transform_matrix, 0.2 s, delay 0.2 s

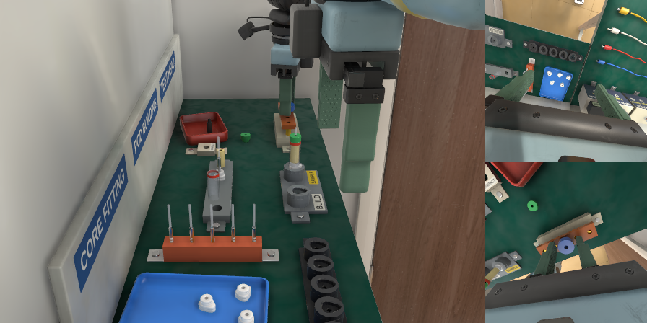R 465 -437 862, 0 0 -100, -24 -97 0, 36. L 468 71 1022, 0 0 -100, 0 100 0, 110. Base. Camera 553 461 1206, 0 -89 -46, -100 1 -1
right matrix: 0.972 -0.235 -0.002 0.465 -0.235 -0.972 -0.001 -0.437 -0.002 0.001 -1.000 0.862; gripper: 0.036
left matrix: -1.000 0.000 0.000 0.468 0.000 1.000 0.000 0.071 0.000 0.000 -1.000 1.022; gripper: 0.110
base: 0.000 0.000 0.000

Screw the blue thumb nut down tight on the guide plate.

right matrix: 0.789 0.615 -0.001 0.465 0.615 -0.789 0.007 -0.437 0.003 -0.006 -1.000 0.862
left matrix: -1.000 0.000 -0.001 0.468 0.000 1.000 0.000 0.071 0.001 0.000 -1.000 1.022
